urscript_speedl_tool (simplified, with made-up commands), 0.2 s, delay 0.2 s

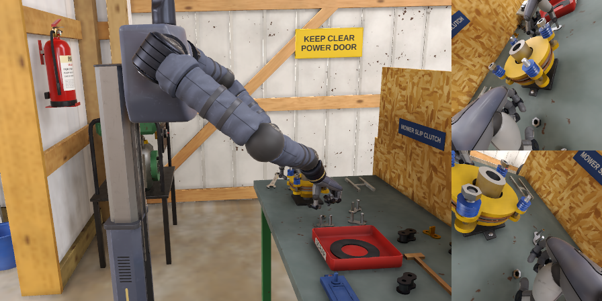R 318 516 1240, -1 100 0, 84 0 54, 17, tips 17 24 107, 17 69 108, 7 44 74, -10 41 66, -21 39 60. L 252 519 1540, 1 100 0, -75 1 66, 17, tips 17 -24 106, 17 -69 108, 6 -43 74, -10 -41 66, -22 -39 59. Base. Camera 553, -1 24 97, 100 3 0

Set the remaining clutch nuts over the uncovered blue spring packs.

right: speedl(in_tool([0.002, -0.003, 0.088, 0.01, 0.01, 0.25]), a=5)
right: rq_move(207)
right: set_thumb([0.000, 0.000, 0.000])
right: set_index([0.000, 0.000, 0.000])
right: set_middle([0.000, 0.000, 0.000])
right: set_ring([0.000, 0.000, 0.000])
right: set_little([0.000, 0.000, 0.000])
left: speedl(in_tool([0.000, 0.001, 0.074, 0.00, 0.00, 0.00]), a=5)
left: rq_move(209)
left: set_thumb([0.000, 0.000, 0.000])
left: set_index([0.000, 0.000, 0.000])
left: set_middle([0.000, 0.000, 0.000])
left: set_ring([0.000, 0.000, 0.000])
left: set_little([0.000, 0.000, 0.000])
set_base([0.000, 0.000, 0.00])
